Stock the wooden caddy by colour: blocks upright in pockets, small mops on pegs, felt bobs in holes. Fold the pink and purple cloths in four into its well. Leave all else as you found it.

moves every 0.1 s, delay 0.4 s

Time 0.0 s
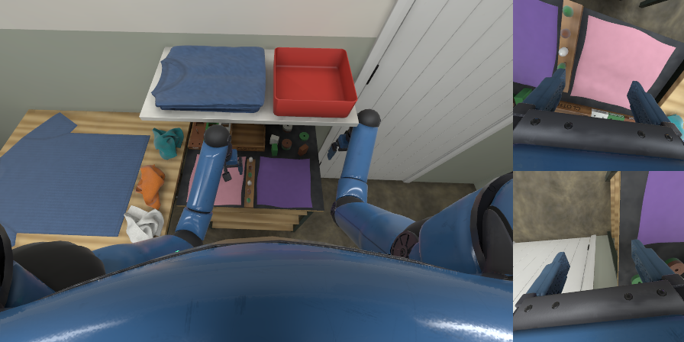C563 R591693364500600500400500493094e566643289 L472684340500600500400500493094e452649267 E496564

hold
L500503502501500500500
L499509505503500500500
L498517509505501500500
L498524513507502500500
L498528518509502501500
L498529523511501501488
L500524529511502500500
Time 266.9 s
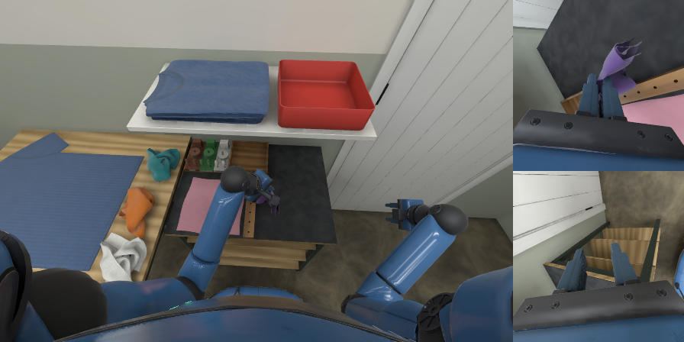C554 R619672331502588548497548412039e565651252 L511658345543583537437556446009e455651262 E503554

hold
hold
L499500500500502502500
L499500501501504504500
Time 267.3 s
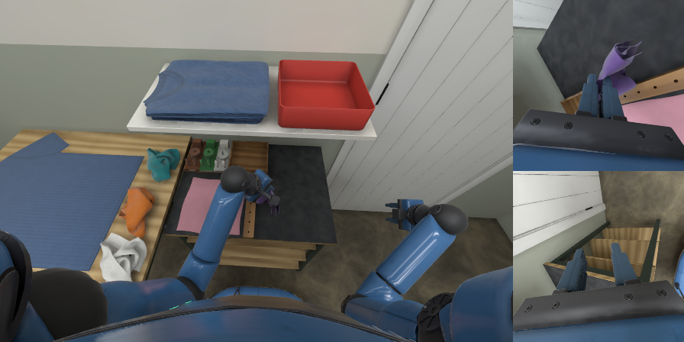C554 R619672331502588548497548412039e565651252 L511658345543583537437556446009e455651262 E503554

L499500502502507506500
L498500502502510508500
L497500502503511510500
L497500502503512510500
L497500503503513511500
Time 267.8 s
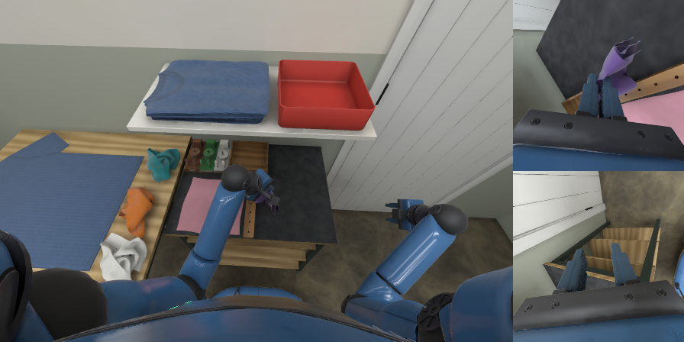C554 R619672331502588548497548412039e565651252 L511658345541584536433554450009e455650263 E503554

L497500504504513511500
L497500503503513511500
L497499503503513510500
L497499503503512510500
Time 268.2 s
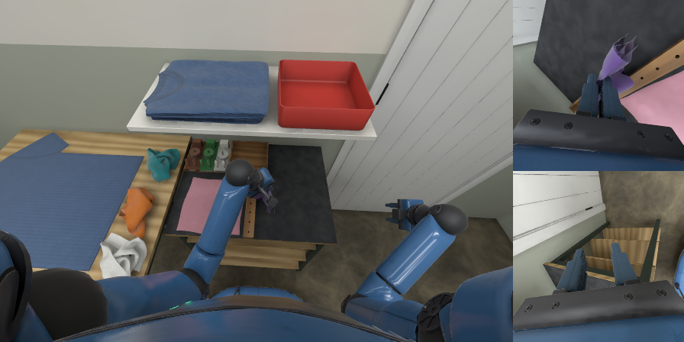C554 R619672331502588548497548412039e565651252 L510659346535588532418545465009e457649267 E503554

L497500503503512511500
L497499504504513511500
L497500504505513510500
L496500504505513510500
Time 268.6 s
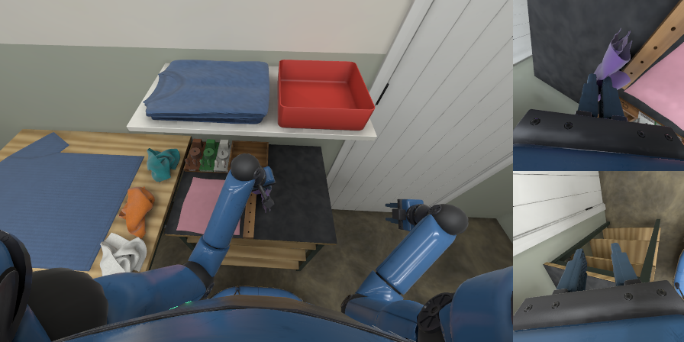C554 R619672331502588548497548412039e565651252 L508659348526591531407532484009e460648271 E503554

L496500504505513510500
L496499504505513509500
L496499505505513509500
L497499505505513510500
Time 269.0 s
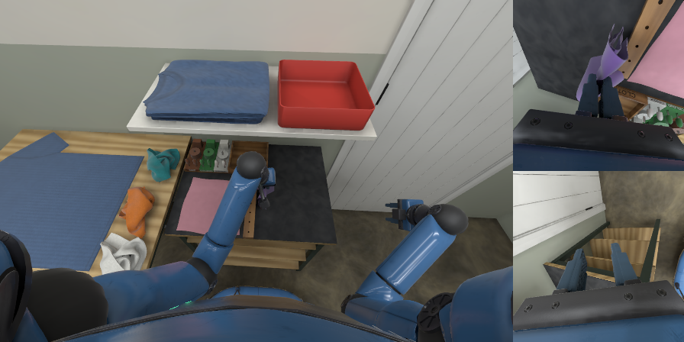C554 R619672331502588548497548412039e565651252 L507659350516593533401515507009e462647273 E503554

L497500505505513510500
L497499505505513509500
L496499505505512509500
L496499505506512510500
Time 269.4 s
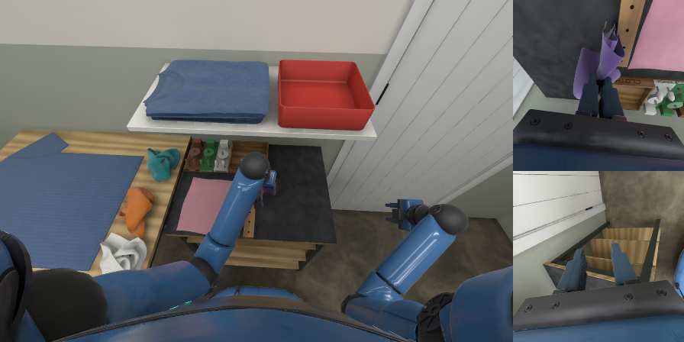C554 R619672331502588548497548412039e565651252 L505659352511593536403501525009e463647273 E503554

L497500505506513510500
L496500507505513510500
L495499510505512510500
L494499512506512510500
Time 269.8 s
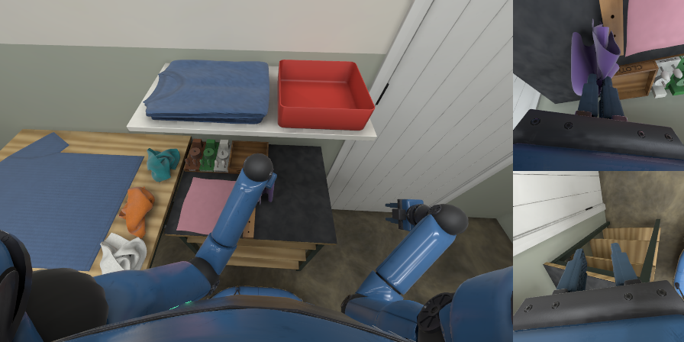C554 R619672331502588548497548412039e565651252 L504658354505591542411485543009e464647273 E503554

L493498513506512510500
L493498514506512510500
L493498515506512510500
L493499514506512510500
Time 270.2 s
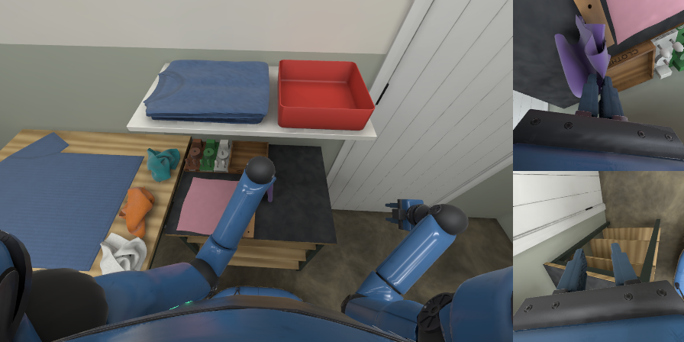C554 R619672331502588548497548412039e565651252 L502658358499587549425468557009e464647272 E503554

L494499514506512510500
L494498514506512510500
L494498515506512510500
L493499516507512510500
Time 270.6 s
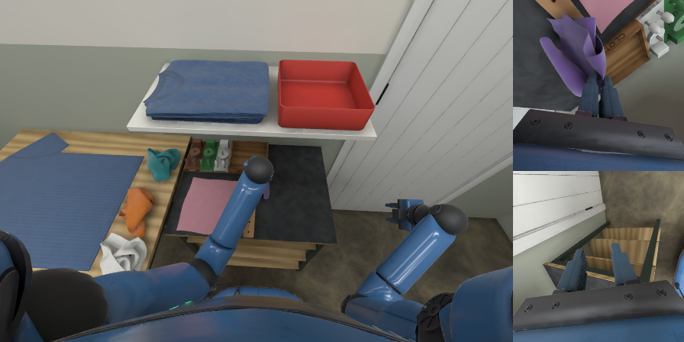C554 R619672331502588548497548412039e565651252 L499658364496582556443452566009e463647272 E503554

L493499517507512509500
L492498521506513509500
L491498526505513508500
L491499529505512507500
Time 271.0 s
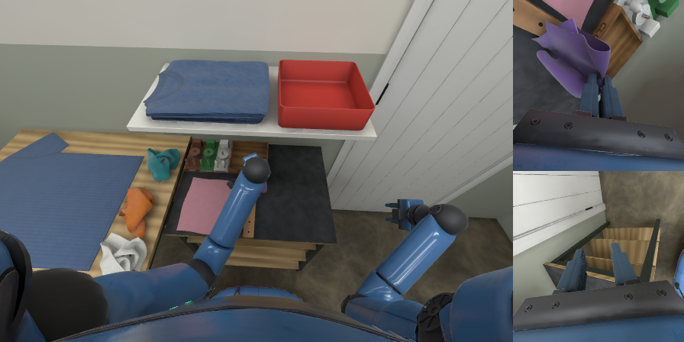C554 R619672331502588548497548412039e565651252 L496657371495576564464439570009e462648272 E503554

L491499529505511507500
L493499528504510506500
L495499528503508505500
L497500528502505503500
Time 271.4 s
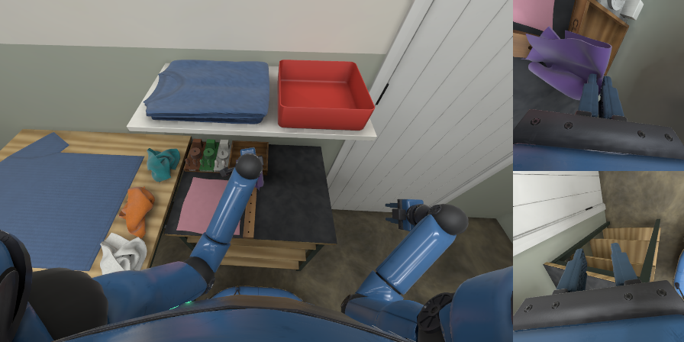C554 R619672331502588548497548412039e565651252 L492657381498570571486429569009e460648273 E503554

L500500529
L501500527
L501500523
L501500517
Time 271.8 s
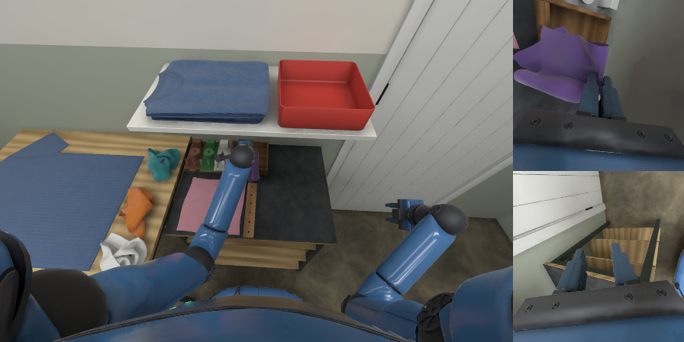C554 R619672331502588548497548412039e565651252 L489657393502567575502425567009e460646279 E503554

L501500512
L500499506
hold
hold
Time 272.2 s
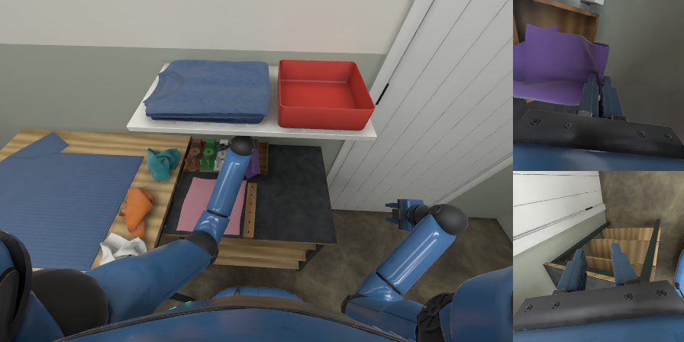C554 R619672331502588548497548412039e565651252 L489657405503566575503425566009e462641288 E503554

L500500500
hold
hold
hold
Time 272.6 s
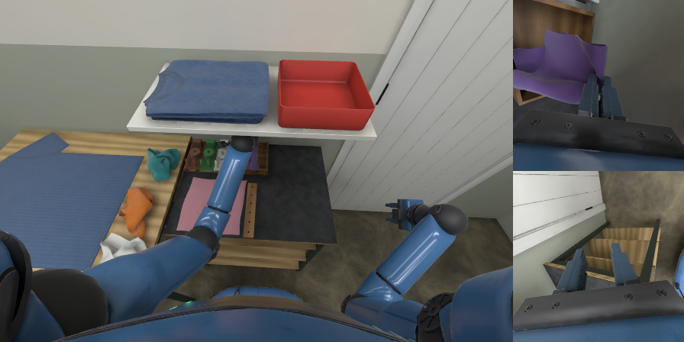C554 R619672331502588548497548412039e565651252 L489657407503566575503425566009e462640290 E503554

hold
hold
hold
hold
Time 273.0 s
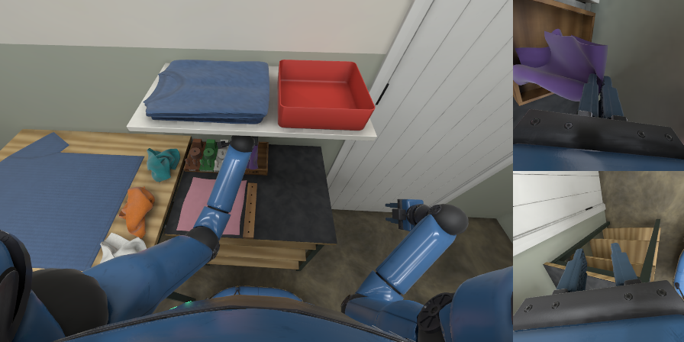C554 R619672331502588548497548412039e565651252 L489657407503566575503425566009e462640290 E503554

hold
hold
hold
hold
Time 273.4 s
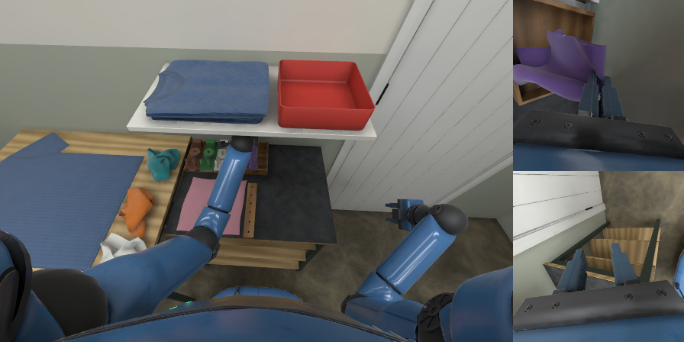C554 R619672331502588548497548412039e565651252 L489657407503566575503425566009e462640290 E503554

hold
hold
hold
hold
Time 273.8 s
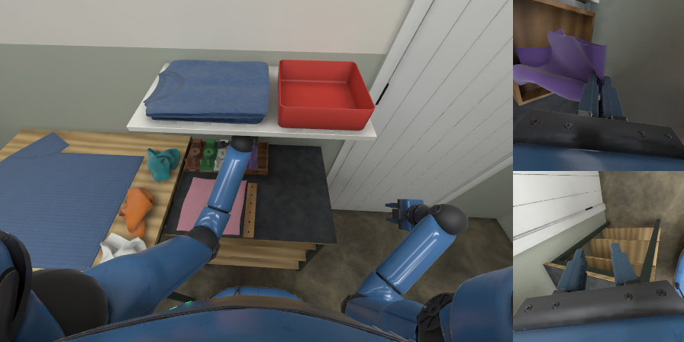C554 R619672331502588548497548412039e565651252 L489657407503566575503425566009e462640290 E503554

hold
hold
L500499499
L501495498502500500500
L502491496505500500500
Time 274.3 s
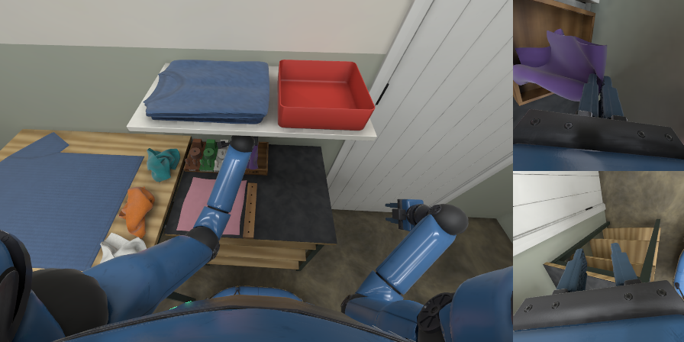C554 R619672331502588548497548412039e565651252 L489657407503566575503425566009e462640290 E503554

L504486493508500500500
L505482490510500499500
L508480487511500499500
L510481484511500500500
L513484482509500500500
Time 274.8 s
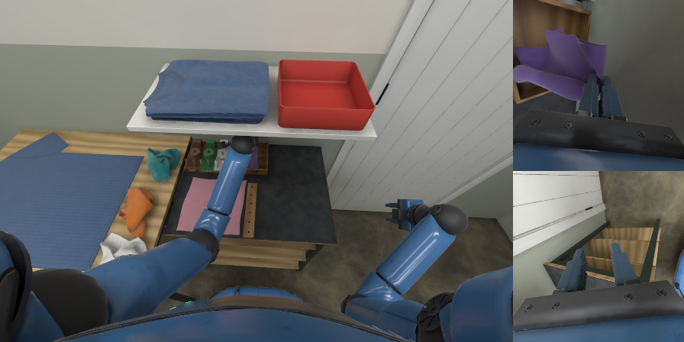C554 R619672331502588548497548412039e565651252 L490654405503561579503421561009e462642287 E503554

L515488481506500500500
L516490481504500500500
L516491481504500500500
L516492481504500499500
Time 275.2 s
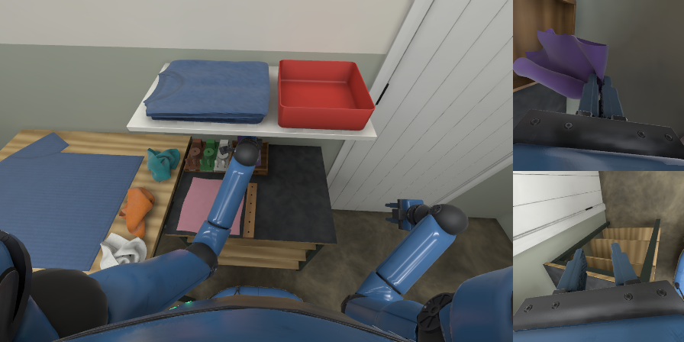C554 R619672331502588548497548412039e565651252 L494646400503549587502413549009e462644281 E503554

L517494481503500499500
L517494481502500500500
L518495481
L518496481
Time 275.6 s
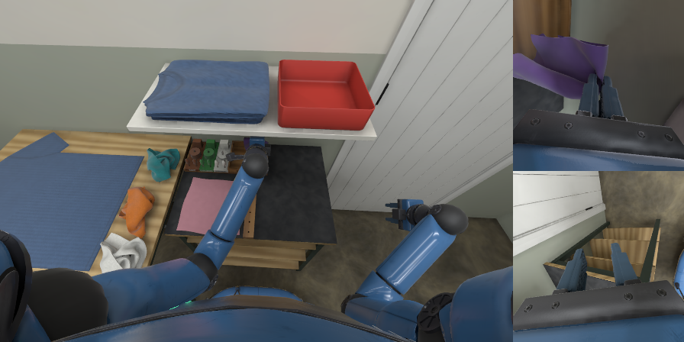C554 R619672331502588548497548412039e565651252 L501642391503543590502410543009e462647275 E503554

L519497481
L519497481
L519497481500500500495
L519497481
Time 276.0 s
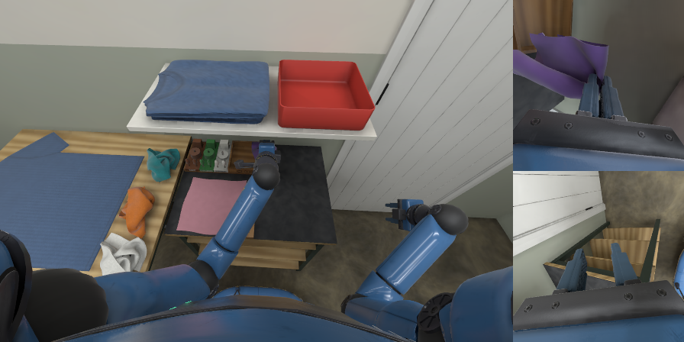C554 R619672331502588548497548412039e565651252 L509640383503541591502409541009e464648271 E503554

L519497481
L519497481
L518497482
L517497483
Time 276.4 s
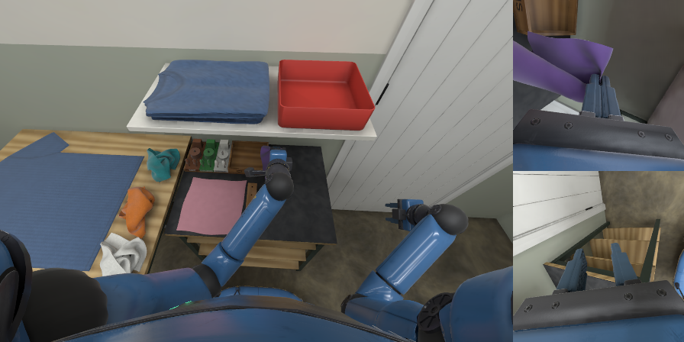C554 R619672331502588548497548412039e565651252 L518639374503541591502409541003e466648268 E503554

L515498485
L512499488
L508499491
L505499496
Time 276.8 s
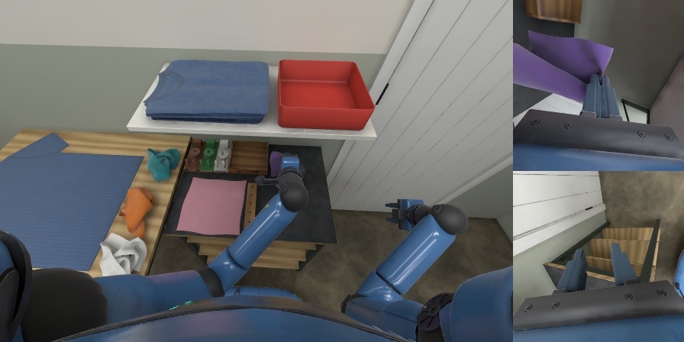C554 R619672331502588548497548412039e565651252 L526637366503541591502409541002e469648266 E503554

L501499499
hold
hold
L500500500
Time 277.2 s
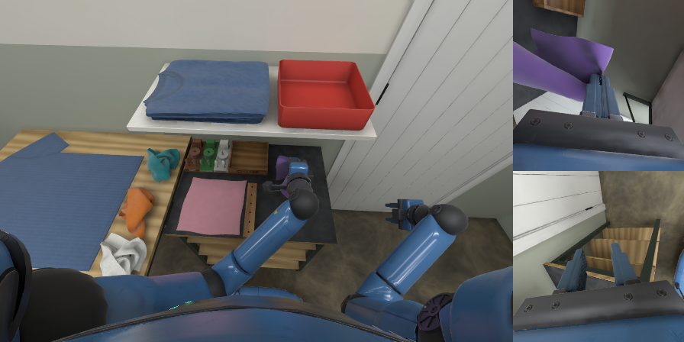C554 R619672331502588548497548412039e565651252 L531637362503541591502409541002e471647265 E503554

hold
hold
hold
hold
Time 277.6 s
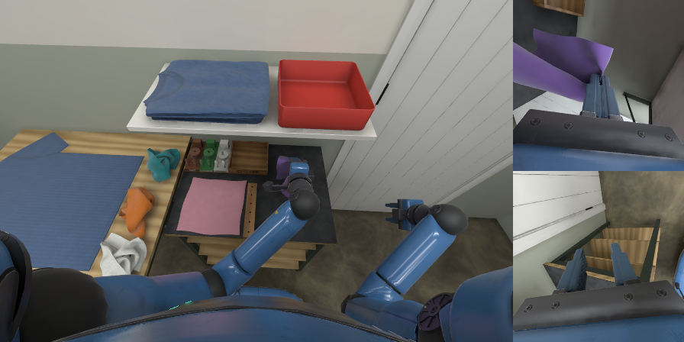C554 R619672331502588548497548412039e565651252 L531637362503541591502409541002e471647265 E503554

hold
hold
hold
hold
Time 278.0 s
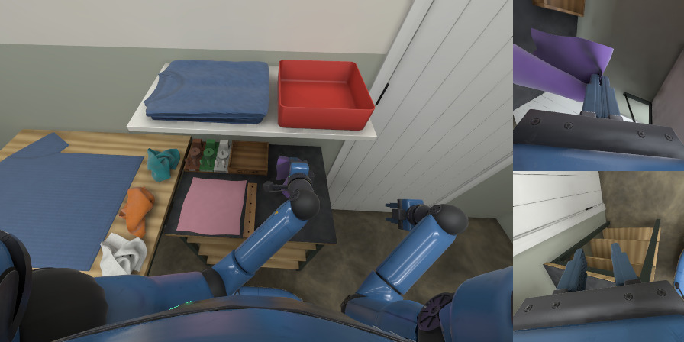C554 R619672331502588548497548412039e565651252 L531637362503541591502409541002e471647265 E503554

hold
hold
hold
hold
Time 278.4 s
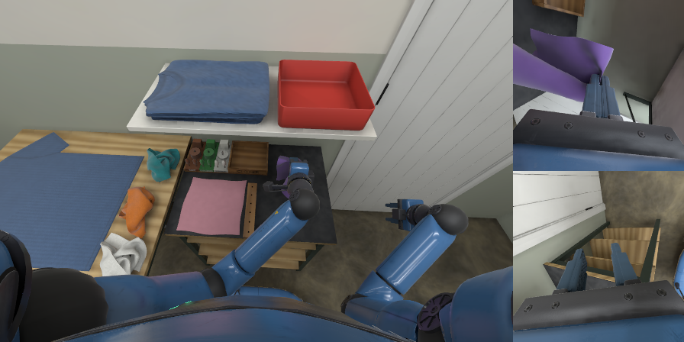C554 R619672331502588548497548412039e565651252 L531637362503541591502409541002e471647265 E503554

hold
hold
hold
hold
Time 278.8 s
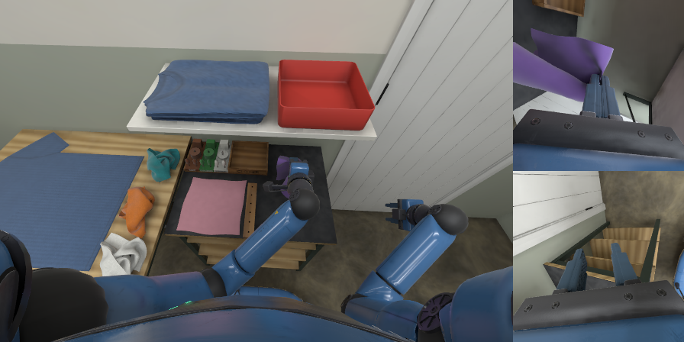C554 R619672331502588548497548412039e565651252 L531637362503541591502409541002e471647265 E503554

L502500497500503500500
L504500494500506500500
L506500491499510500500
L507500488499513500500
L509501486499515500500
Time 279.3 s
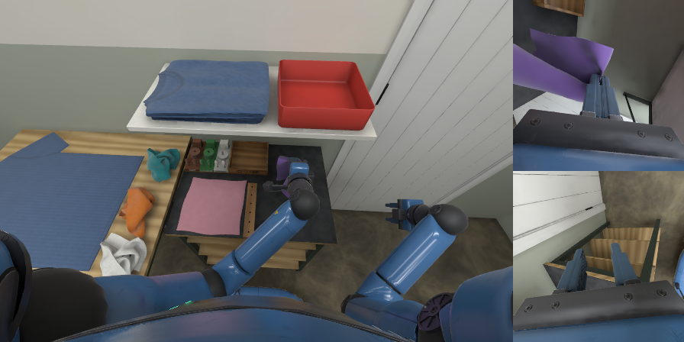C554 R619672331502588548497548412039e565651252 L531637362503541591502409541002e471647265 E503554

L510502484499516500500
L510502483499517501500
L511501483499517501500
L510501483498517500500
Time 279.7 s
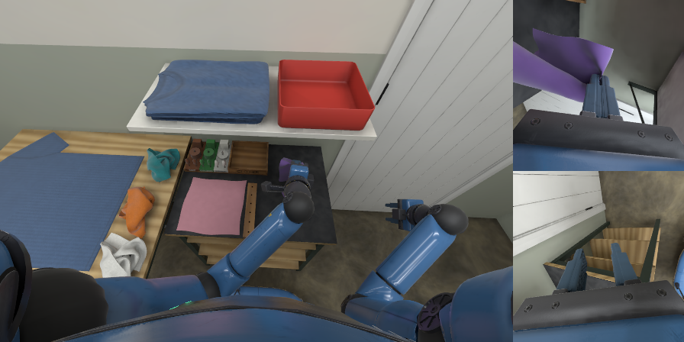C554 R619672331502588548497548412039e565651252 L533637358516542589508409541002e467649262 E503554

L510501483498517500500
L510502483499517501500
L510502483499517501500
L510502483499517501500
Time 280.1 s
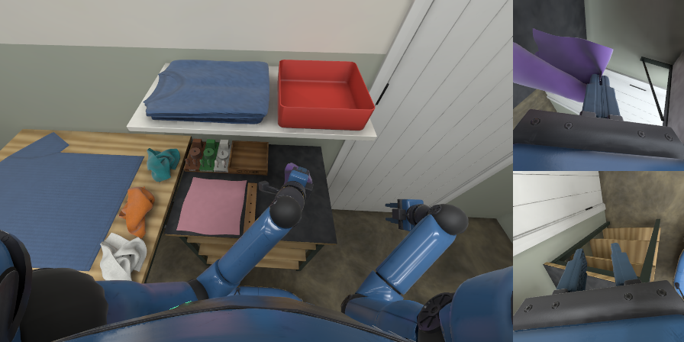C554 R619672331502588548497548412039e565651252 L539638350540544581520410539002e460651258 E503554

L510502483499517501500
L509503484498517501500
L509503484498517501500
L508502485499515501500
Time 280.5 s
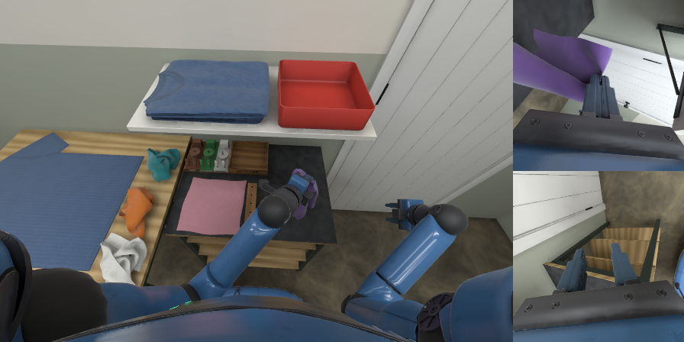C554 R619672331502588548497548412039e565651252 L542639343556546569529411535002e458651257 E503554

L507502486500513501500
L505501489500511501500
L504501492499508501500
hold
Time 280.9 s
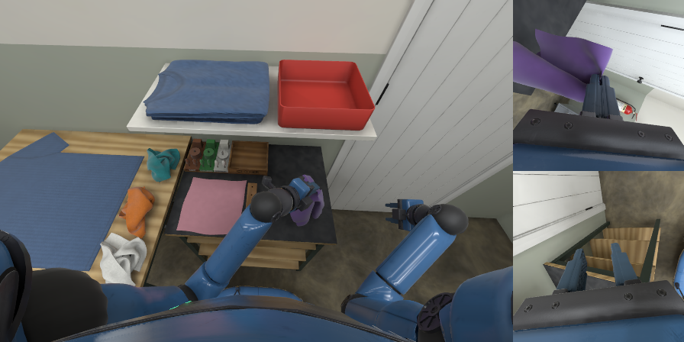C554 R619672331502588548497548412039e565651252 L547640336571548551539412528002e456651257 E503554

L501500499500501500500
hold
hold
hold
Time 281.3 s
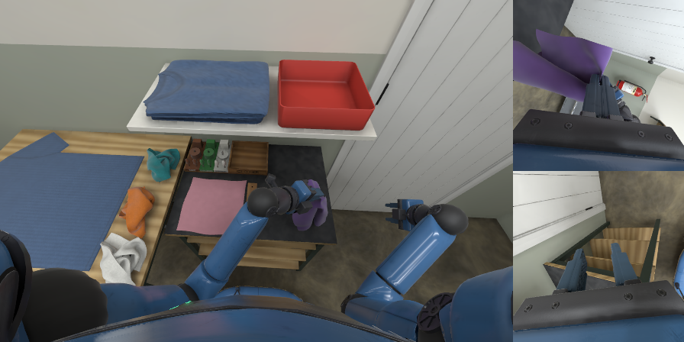C554 R619672331502588548497548412039e565651252 L549640331578550539544413522002e457651257 E503554

L498503502500501501500
L497506505499501502500
L497509508499502503500
L496512510499503504500
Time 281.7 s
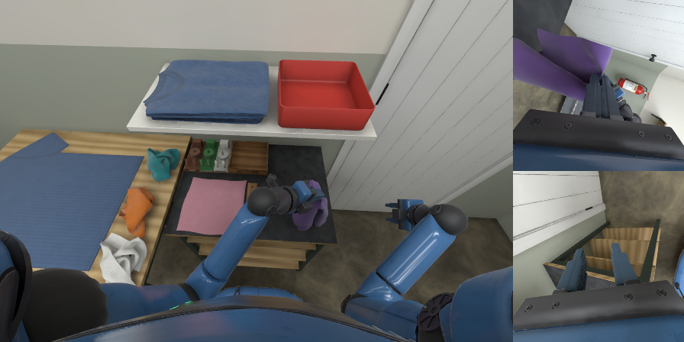C554 R619672331502588548497548412039e565651252 L549641331578549538545413522002e457651257 E503554

L495514511498503504500
L494515512498502504500
L494515514498501504500
L494515514498500504500
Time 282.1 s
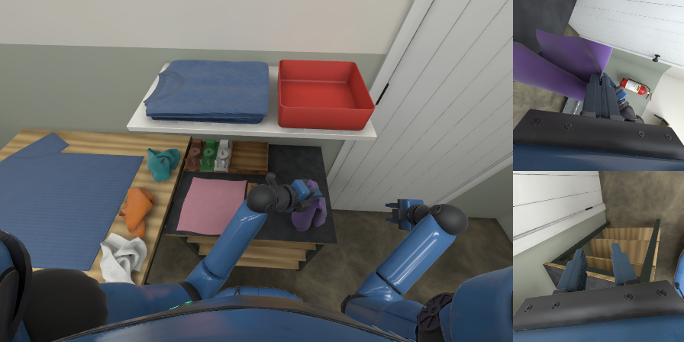C554 R619672331502588548497548412039e565651252 L549643333577552536547415522002e457651259 E503554

L494515514499500504500
L493515514499500504500
L493515515499500504500
L493515515499499504500
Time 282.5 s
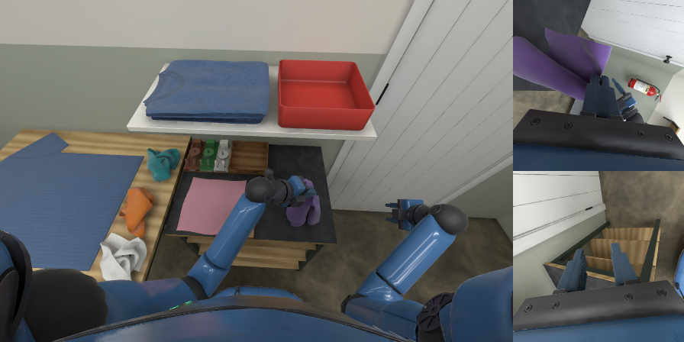C554 R619672331502588548497548412039e565651252 L546650338575557532553418522002e458650262 E503554

L494514514499499504500
L494514514498500504500
L493514515498500504500
L493514515498500504500
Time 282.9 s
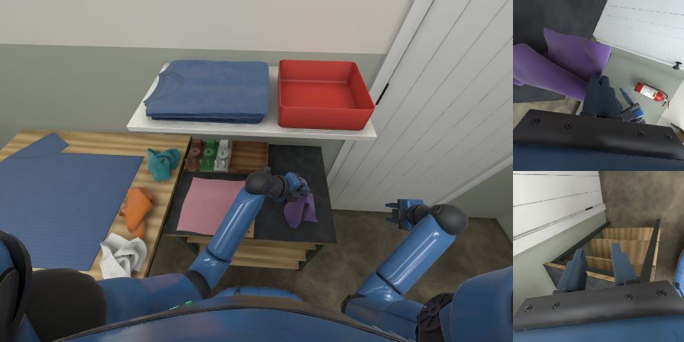C554 R619672331502588548497548412039e565651252 L543656345572562530557422524002e459650265 E503554

L493514515498500504500
L494514514499500504500
L494514514499500505500
L493515515498500505500
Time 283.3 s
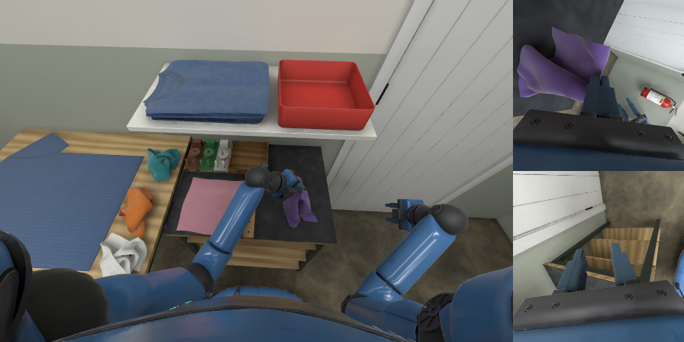C554 R619672331502588548497548412039e565651252 L540663351568567529562426526002e461648269 E503554

L493514515498500504500
L493514514499500504500
L493514515499499505500
L493514515498499505500
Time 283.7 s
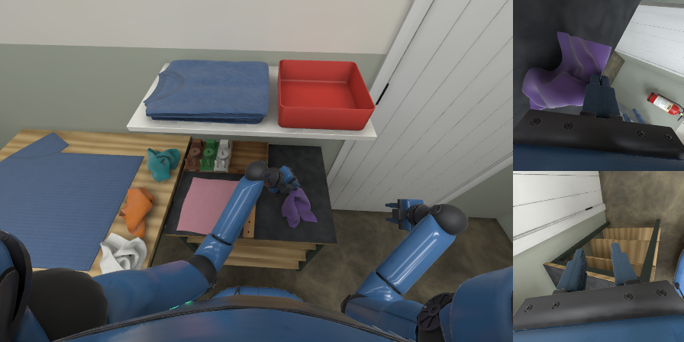C554 R619672331502588548497548412039e565651252 L537670358563573527567431528002e463646276 E503554

L494513515498500505500
L493514514498500505500
L493514515498500505500
L493514515498500505500
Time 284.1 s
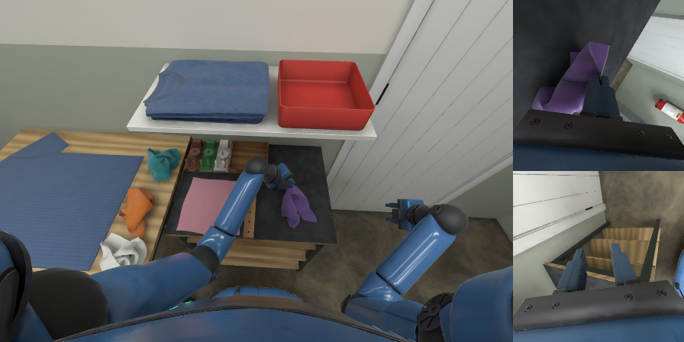C554 R619672331502588548497548412039e565651252 L534676364559577525571436530002e464645279 E503554

L493512513499500504500
L494511511499500504500
L496509509499500503500
L497506507499500502500
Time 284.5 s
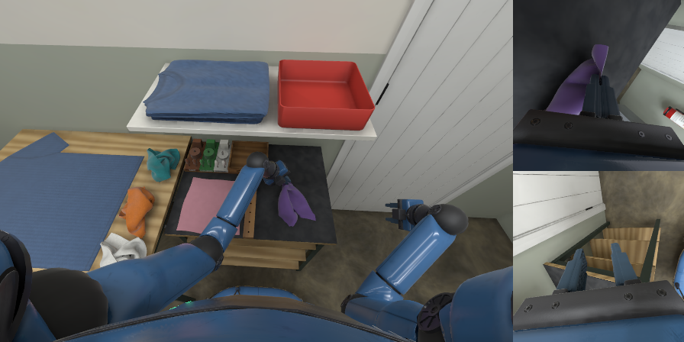C554 R619672331502588548497548412039e565651252 L531683372553582522575443532002e466641288 E503554

hold
hold
hold
hold
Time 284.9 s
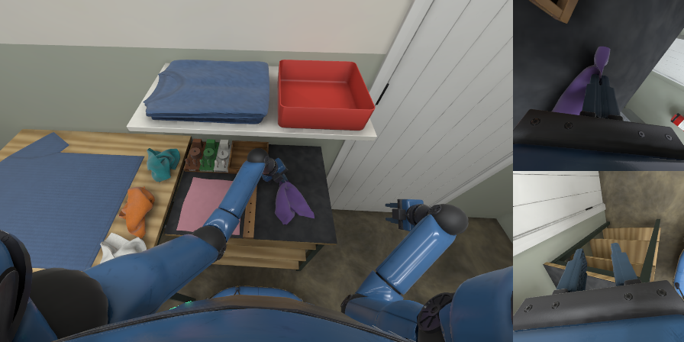C554 R619672331502588548497548412039e565651252 L529687376549585521578447533002e467638291 E503554

L500500500500500500518
hold
hold
hold
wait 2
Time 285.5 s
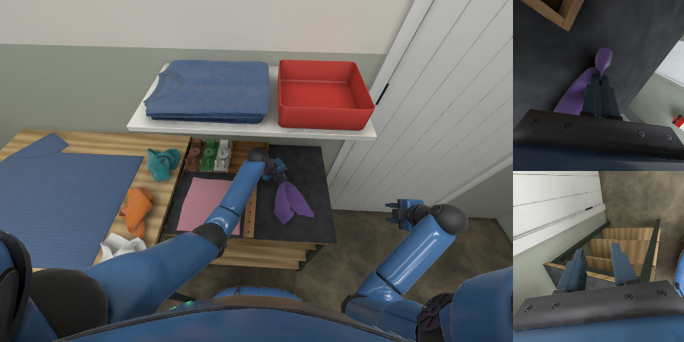C554 R619672331502588548497548412039e565651252 L529688377548585520578448533002e467638292 E503554

hold
hold
L499497499
L497495499
